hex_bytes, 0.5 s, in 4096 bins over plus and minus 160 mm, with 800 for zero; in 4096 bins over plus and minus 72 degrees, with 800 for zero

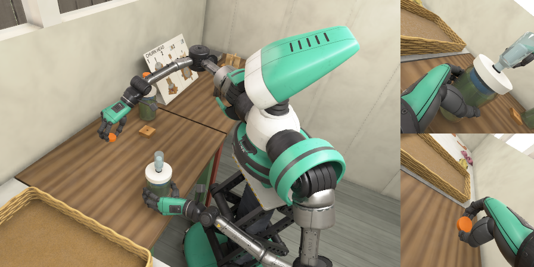R -263 695 798, -24 97 -6, -60 -20 -77, 32, tips 16 24 124, 24 71 125, 7 71 125, -10 42 57, -22 40 52. L -63 795 648, -42 24 88, 90 0 43, 86, tips 15 1 125, 21 -100 126, 4 -100 126, -13 -99 123, -28 -96 106. Base. Camera 880, 7 63 77, 99 -11 0

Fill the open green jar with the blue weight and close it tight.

C8297344880384B642D30800800800800800800800800800800800800800800800800800800800800800439800800800800800800800800800800800800800800800800800800
